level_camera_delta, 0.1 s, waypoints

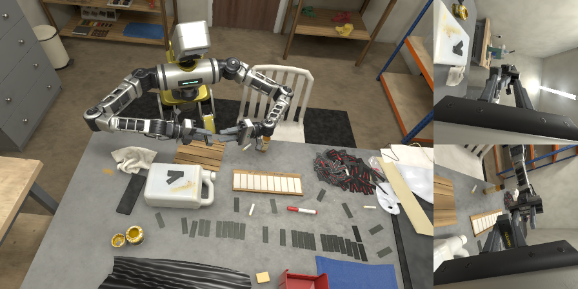R 0 869 676, 90 40 16, 39 -92 5, 24. L 61 850 661, -94 -9 -33, 7 -99 9, 35. Base. Camera 1848, 4 81 59, 100 -4 0

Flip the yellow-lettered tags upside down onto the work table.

R492470492501494482476 L485499493501507518500 B500500500
